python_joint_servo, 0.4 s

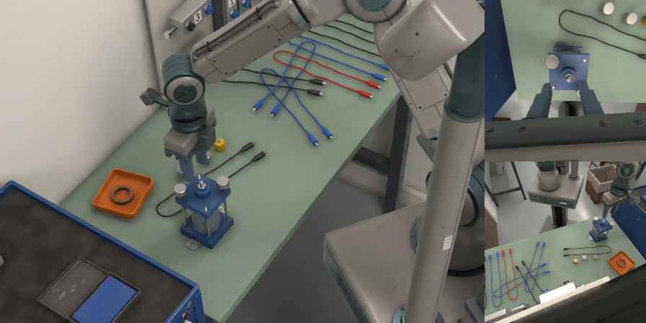R joints -20 33 48 101 -28 59 36, 341 412 195, -1 0 -100, 68 -74 0, 39. Torso joints 514. Base. Camera -678 629 1336, 65 -20 -74, -34 -94 -5
arm.servo_j([-0.353, 0.570, 0.839, 1.764, -0.481, 1.031, 0.625])
arm.gripper.move(0.039)
torso.move(0.514)
base.move(0.000, 0.000, 0.000)

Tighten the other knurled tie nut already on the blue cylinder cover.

arm.servo_j([-0.313, 0.746, 1.017, 1.686, -0.697, 1.123, -0.127])
torso.move(0.513)
